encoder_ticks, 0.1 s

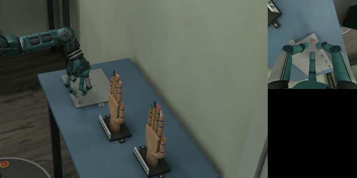R joints -40 -1 94 -36 -75 -114, 367 163 71, 0 0 -100, -93 37 0, 25, tips 0 -21 152, 18 10 152, -18 11 152. Torso joints 811. Base. Camera 905 -1133 1088, -19 79 -58, 96 27 5
1588,2034,3120,1638,1195,754,25,0,-21,152,18,10,152,-18,11,152,811,0,0,2048

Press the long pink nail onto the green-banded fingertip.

1588,2034,3107,1636,1206,764,25,0,-20,152,18,10,152,-18,10,153,811,0,0,2048
